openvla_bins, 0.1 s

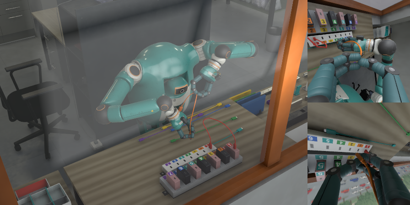R 179 160 1732, 56 67 49, 48 -74 47, 0, tips 0 -2 142, 12 12 147, -12 -2 141. L 197 -37 1673, -53 85 4, -75 -44 -50, 0, tips 0 7 130, 12 -4 131, -12 -3 130. Base. Camera 1233, -4 -83 -55

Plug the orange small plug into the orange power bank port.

133 133 119 133 145 138 0 128 128 128 128 128 128 128 128 128 137 133 121 128 123 125 0 128 128 128 128 128 128 128 128 128 128 128 128
